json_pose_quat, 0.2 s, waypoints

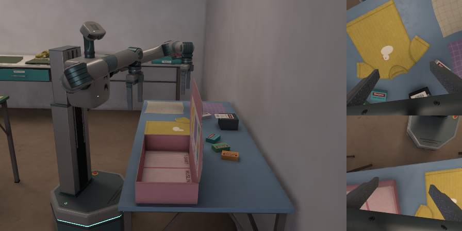R 454 -259 246, 0 0 -100, 0 100 0, 128. L 638 125 241, 0 0 -100, 0 100 0, 128. Base. Camera 1037 -1705 752, -24 91 -34, 97 26 3
{"right": {"position": [0.454, -0.259, 0.246], "rotation": [0.001, 0.000, -1.000, -0.001], "gripper": 0.128}, "left": {"position": [0.638, 0.125, 0.241], "rotation": [0.000, 0.000, -1.000, 0.000], "gripper": 0.128}, "base": [0.000, 0.000, 0.000]}

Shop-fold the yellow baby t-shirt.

{"right": {"position": [0.455, -0.259, 0.246]}, "left": {"rotation": [0.001, 0.002, -1.000, 0.000]}}
